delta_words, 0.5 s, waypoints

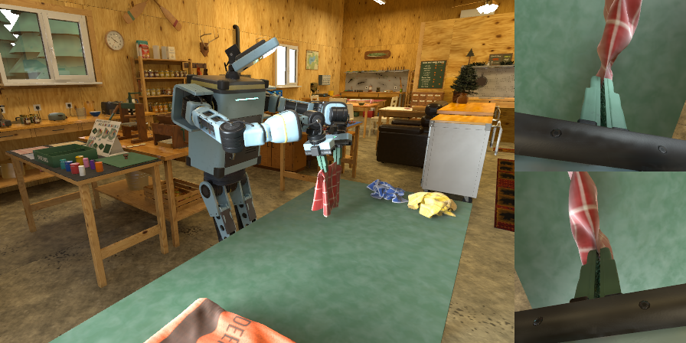R 266 348 1175, 27 96 8, 78 -17 -60, 3. L 343 348 1276, -5 94 -33, -78 17 60, 3. Base. Camera 1374, 0 29 96, 100 2 0

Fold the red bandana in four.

R right 0 tipaway 0 close 1 L right 0 close 1 B470586501
